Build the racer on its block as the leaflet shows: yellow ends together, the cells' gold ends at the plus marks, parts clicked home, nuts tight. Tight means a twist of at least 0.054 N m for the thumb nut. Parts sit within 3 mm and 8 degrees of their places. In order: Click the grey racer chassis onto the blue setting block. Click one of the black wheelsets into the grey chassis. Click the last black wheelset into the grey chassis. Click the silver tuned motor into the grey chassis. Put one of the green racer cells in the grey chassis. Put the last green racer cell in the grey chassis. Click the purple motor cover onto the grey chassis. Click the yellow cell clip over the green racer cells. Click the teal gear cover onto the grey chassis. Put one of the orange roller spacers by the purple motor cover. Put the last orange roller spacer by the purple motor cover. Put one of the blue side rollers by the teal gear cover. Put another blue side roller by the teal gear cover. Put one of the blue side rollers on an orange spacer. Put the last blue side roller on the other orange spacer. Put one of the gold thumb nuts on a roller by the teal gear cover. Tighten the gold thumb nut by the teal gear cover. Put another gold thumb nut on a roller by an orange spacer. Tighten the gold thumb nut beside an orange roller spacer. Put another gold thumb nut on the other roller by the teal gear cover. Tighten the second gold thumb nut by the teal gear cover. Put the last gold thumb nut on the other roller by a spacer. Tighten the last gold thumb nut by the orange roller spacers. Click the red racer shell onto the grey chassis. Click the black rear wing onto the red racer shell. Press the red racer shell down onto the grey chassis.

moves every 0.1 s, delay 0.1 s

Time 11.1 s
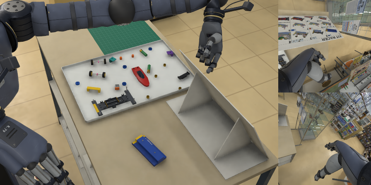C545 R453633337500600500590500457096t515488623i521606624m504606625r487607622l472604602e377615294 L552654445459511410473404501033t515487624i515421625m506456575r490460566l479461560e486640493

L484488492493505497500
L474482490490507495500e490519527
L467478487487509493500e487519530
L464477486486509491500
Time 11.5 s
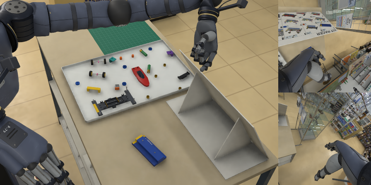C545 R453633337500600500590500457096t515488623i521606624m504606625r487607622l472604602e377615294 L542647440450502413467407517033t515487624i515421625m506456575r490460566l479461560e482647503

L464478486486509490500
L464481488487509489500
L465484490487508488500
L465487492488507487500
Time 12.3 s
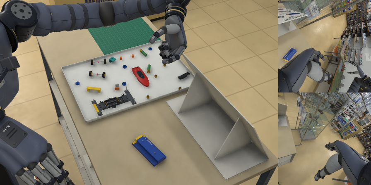C545 R453633337500600500591500457096t515488623i521606624m504606625r487607622l472604602e377615294 L511635433432498427444437554033t515487624i515421625m506456575r490460566l479461560e470659521

L470504503493505483500
L472508506495504482500e479500523
L473511508497504482500
L474514510498504482500
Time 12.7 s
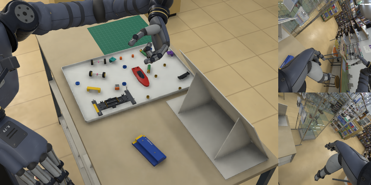C545 R453633337500600500591500457096t515488623i521606624m504606625r487607622l472604602e377615294 L499639436429511431434458562033t515487624i515421625m506456575r490460566l479461560e461659531

L477517512499503482500
L480520514500503482500
L481522514501503483500e474494520
L481525515503504483500e476508513
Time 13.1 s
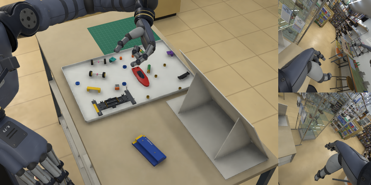C545 R453633337500600500591500457096t515488623i521606624m504606625r487607622l472604602e377615294 L489648441431530434428477565033t515487624i515421625m506456575r490460566l479461560e449656541

L482528517504504482500e475522508
L485531520504504482500e474529504
L487533521505504482500e474531501
L487534522506504483500
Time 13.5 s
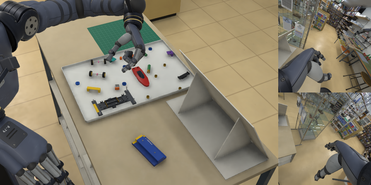C545 R453633337500600500590500457096t515488623i521606624m504606625r487607622l472604602e377615294 L483662450439552440427493568033t515487624i515421625m506456575r490460566l479461560e438667543

L488535522507504483500
L489537522508504483500
L490539522509505484500
L492540523509506484500
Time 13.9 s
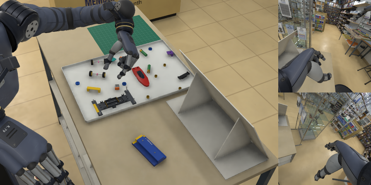C545 R453633337500600500590500457096t515488623i521606624m504606625r487607622l472604602e377615294 L479676458450570448430503571033t515487624i515421625m506456575r490460566l479461560e429677542

L493540524509506484500
L493541525510505485500
L493542525511506485500
L495543524511507485500e471506498
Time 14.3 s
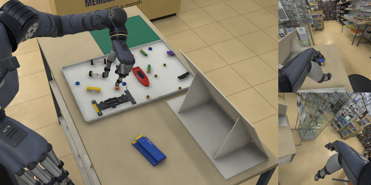C545 R453633337500600500591500457096t515488623i521606624m504606625r487607622l472604602e377615294 L476697471467588465438508578033t515487624i515421625m506456575r490460566l479461560e412686539

L496544525511507486500
L496544526511506486500
L496545526512507486500
L497545526513507486500
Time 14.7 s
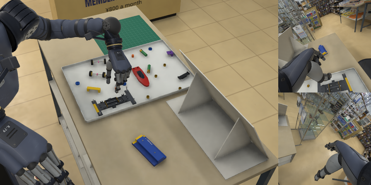C545 R453633337500600500591500457096t515488623i521606624m504606625r487607622l472604602e377615294 L475717483484597483448507585033t515487624i515421625m506456575r490460566l479461560e400688537

L498545525512507487500
L499538521510506490500
L499529516508505493500
L499516510505503495500
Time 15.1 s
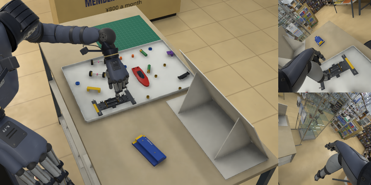C545 R453633337500600500590500457096t515488623i521606624m504606625r487607622l472604602e377615294 L475733493498600498457501590033t515487624i515421625m506456575r490460566l479461560e393689536

L500506504
hold
hold
hold
hold
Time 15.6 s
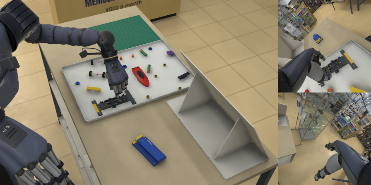C545 R453633337500600500590500457096t515488623i521606624m504606625r487607622l472604602e377615294 L475735494500600500457500590033t515487624i515421625m506456575r490460566l479461560e392689535

L500507499
L500514499
L501518500
L501517500
